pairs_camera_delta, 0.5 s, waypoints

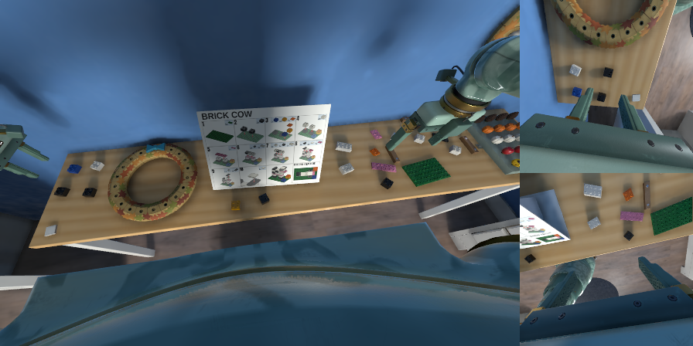R 401 -79 489, 0 47 88, 99 -12 6, 110. L -657 -21 552, 1 46 89, 0 89 -46, 46. Base. Camera 682, 0 -47 -88

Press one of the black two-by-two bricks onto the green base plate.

R: position x=+0 y=+5 z=+10 | L: position x=+0 y=+5 z=+11 rotation rx=+0.0 ry=-0.2 rz=+0.1 | base forward=+0 left=+0 turn_left=+0.0
